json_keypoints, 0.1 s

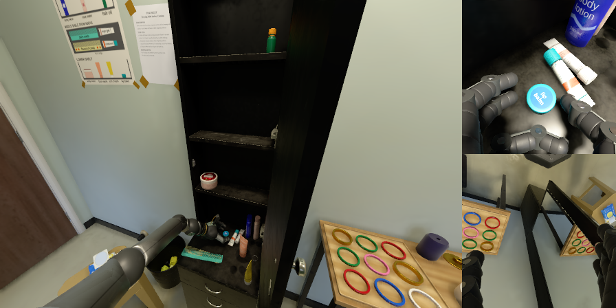R 279 -242 626, 21 31 -93, -44 87 20, 126, tips 0 -75 145, 23 74 147, 0 74 147, -23 74 147. L 716 246 22, 53 -53 -66, -71 -71 0, 50, tips 0 35 145, 23 -33 146, 0 -33 146, -23 21 106. Base. Head 17 25. Camera 141 27 816, 86 27 -43, 30 -95 0
{"right": {"points": [253.2, -279.4, 736.7, 310.9, -305.6, 611.3, 246.2, -177.8, 639.9], "thumb": [0.0, -75.3, 145.1], "index": [23.0, 73.6, 146.7], "middle": [0.0, 73.6, 146.7], "ring": [-23.0, 73.6, 146.7]}, "left": {"points": [651.9, 310.0, 100.8, 691.1, 221.4, 21.9, 740.3, 270.7, 21.8], "thumb": [0.0, 34.6, 145.2], "index": [23.0, -32.9, 146.4], "middle": [0.0, -32.8, 146.5], "ring": [-23.0, 20.7, 106.3]}, "base": [0.0, 0.0, 0.000], "head": [0.302, 0.437]}

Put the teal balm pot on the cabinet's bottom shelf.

{"right": {"points": [253.5, -279.8, 736.6, 311.2, -305.8, 611.2, 246.5, -178.0, 639.9]}, "left": {"points": [651.7, 310.3, 100.8, 697.2, 228.1, 21.8, 734.0, 265.0, 21.7], "thumb": [0.0, 22.6, 144.2], "index": [23.0, -26.9, 147.5], "middle": [0.0, -26.8, 147.5], "ring": [-23.0, 20.7, 106.8]}, "base": [0.0, -0.1, 0.000]}
